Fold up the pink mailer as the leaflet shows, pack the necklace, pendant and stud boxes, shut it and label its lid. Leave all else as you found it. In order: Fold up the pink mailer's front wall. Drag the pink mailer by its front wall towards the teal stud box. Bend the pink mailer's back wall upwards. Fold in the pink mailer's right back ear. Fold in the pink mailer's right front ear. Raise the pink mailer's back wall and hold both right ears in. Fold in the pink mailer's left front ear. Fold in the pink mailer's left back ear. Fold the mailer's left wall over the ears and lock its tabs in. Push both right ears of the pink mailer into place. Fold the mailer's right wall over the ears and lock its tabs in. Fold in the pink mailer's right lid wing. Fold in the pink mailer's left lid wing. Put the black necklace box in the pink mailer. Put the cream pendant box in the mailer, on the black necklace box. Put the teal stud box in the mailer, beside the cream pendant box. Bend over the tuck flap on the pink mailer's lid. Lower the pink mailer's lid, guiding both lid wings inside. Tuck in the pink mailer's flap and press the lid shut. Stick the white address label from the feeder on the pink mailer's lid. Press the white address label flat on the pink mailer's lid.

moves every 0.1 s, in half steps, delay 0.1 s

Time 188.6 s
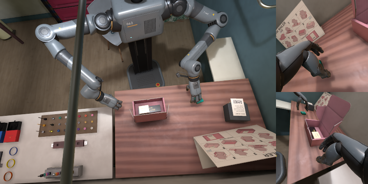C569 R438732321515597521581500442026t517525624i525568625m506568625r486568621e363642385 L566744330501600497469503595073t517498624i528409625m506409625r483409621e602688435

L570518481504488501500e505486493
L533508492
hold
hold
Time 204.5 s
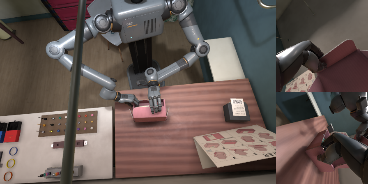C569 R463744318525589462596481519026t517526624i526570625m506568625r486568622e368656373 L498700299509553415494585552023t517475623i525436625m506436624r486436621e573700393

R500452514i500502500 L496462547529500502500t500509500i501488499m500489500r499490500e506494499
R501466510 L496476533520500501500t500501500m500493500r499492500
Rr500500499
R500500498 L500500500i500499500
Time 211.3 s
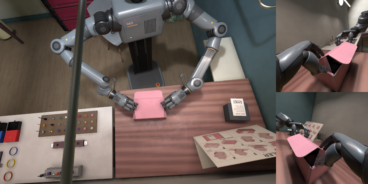C569 R465733317565576496553451431041t517518624i526574625m506576625r485576621e361674391 L517733319435576492548549573040t517482623i526426624m506424624r485424621e598690416

R494514497511488511500i500501500 L506510497513512490500
Ri500502500
hold
hold
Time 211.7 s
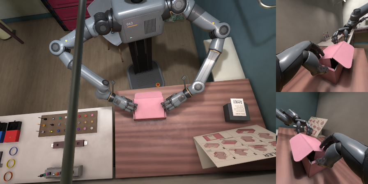C569 R464735317560580506561460432042t517517623i526575625m506577625r485576621e362671386 L519735319439580503556540572041t517482623i526425624m506424624r485424621e598683409

Rm500497499
R502502500502498500500
L500502498
R500500500500500500500
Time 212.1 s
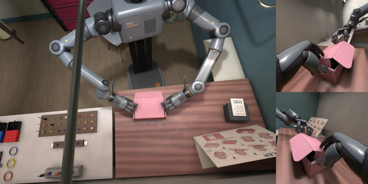C569 R464735317560580507561460432042t517517623i526575625m506576624r485576621e362671386 L519735319440580502556540572041t517482623i526425624m506424624r485424621e598683409

hold
hold
Rm500497500
hold
R498494496 L499492494
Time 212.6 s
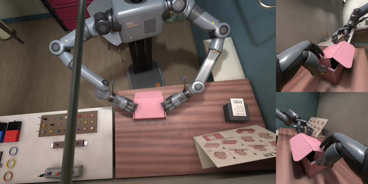C569 R464735317560580506561460432042t517517623i526575625m506576624r485576621e362671386 L519735319439580502556541572041t517482623i526425624m506424624r485424621e597683409

R495478489m500498500 L499476488
R487468479 L504466483
R481466476 L514464480
R477468475 L523468477
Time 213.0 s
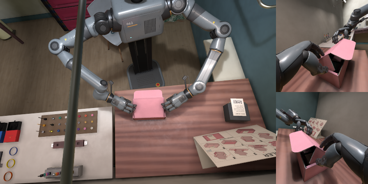C569 R462730314560580506561460432041t517517623i526576625m506574624r485576621e362669386 L519730316440580502556541572041t517482623i526425624m506424624r485424621e598680407

R473472475m500501500 L529472476
R467488476508502499500m500502500 L529484488504494500500
R467512480524506495500 L520498512510480501500
R470526484533510492500 L514508529514470502500
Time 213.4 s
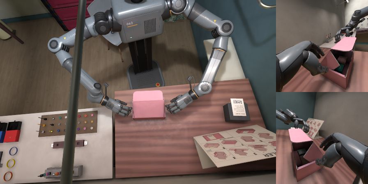C569 R454727308561578512559465428042t517517623i526576625m506576624r485576621e361670387 L525726314439580501551538577041t517482623i526425624m506424624r485424621e600676408

R470532484535510492500 L512508535515466504500
R478542472534506496500 L510502533514468502500
R494558452532502500500 L508494529516468496500
R507562445525498503500e547546442 L502482520515472490500
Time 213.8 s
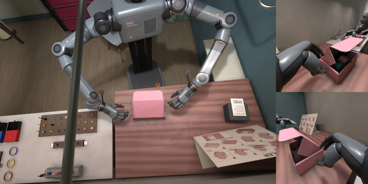C569 R450736303565570528554483418042t517517623i526576625m506576624r485576621e366678381 L527726321440580495529528591041t517482623i526425624m506424624r485424621e605669418

R516552452515496506500 L497472510511480489500
R519542459507494507500 L495466505506486487500
R522534467505494507500 L493464505506488485500
R528522478 L492462501506490485500
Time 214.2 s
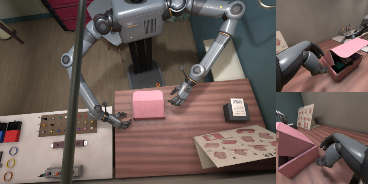C569 R453746294562570537558492419042t517517623i526576625m506576624r485576621e374684372 L527720322447585493520521596041t517482623i526425624m506424624r485424621e605656416

R529514490500500502500 L490464497506492485500
R530510496500500502500 L488464498504492485500
R528510499500498502500 L487464496504492483500
R525506505 L477466495506492481500
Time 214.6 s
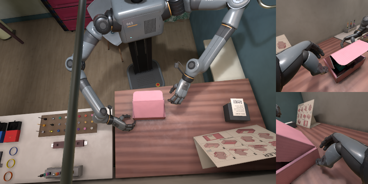C569 R460749292560570539559494420042t517517623i526576625m506576624r485576621e380687368 L524713322457590493514515598041t517482623i526425624m506424624r485424621e599633409

R522502513 L465466492505492479500
R516502518 L459468491505490479500e415410468
R510502513 L442476491505488477500e409428463
L418488492507490475500e383432450
